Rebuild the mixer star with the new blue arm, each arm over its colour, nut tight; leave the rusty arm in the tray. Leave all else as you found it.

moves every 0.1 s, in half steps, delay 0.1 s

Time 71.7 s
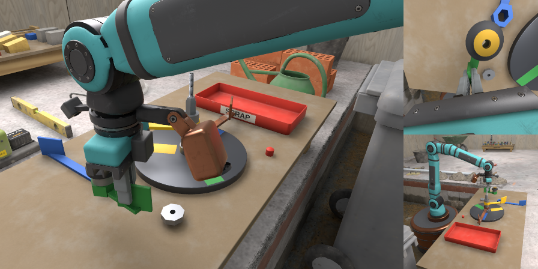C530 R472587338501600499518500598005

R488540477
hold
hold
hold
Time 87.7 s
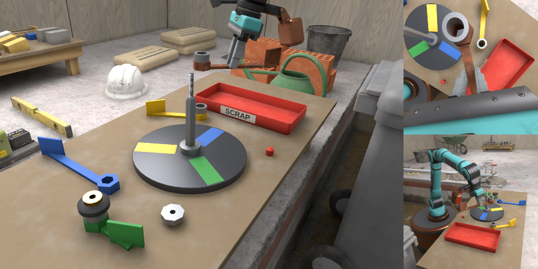C530 R525563450478597498493501600019

R562602600501586498500
R555596592502578501500
R550586583502570501500
R539566562502554501500
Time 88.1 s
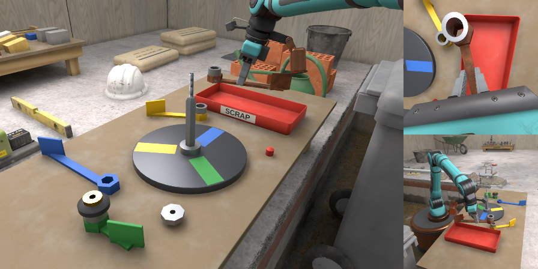C530 R535581466479597509540500592019

R529546543501538498500
R515522523501520498500
R506506508
R502494501502502501500
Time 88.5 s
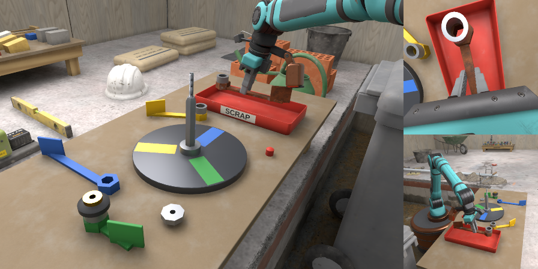C530 R539588472482598512555500583019

hold
R500492497
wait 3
R498492496
hold
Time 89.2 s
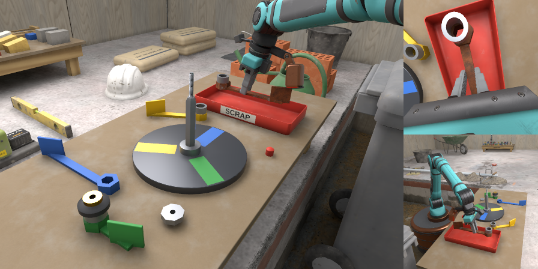C530 R539588472481597512556500583019

hold
hold
hold
R500516494
R499538492
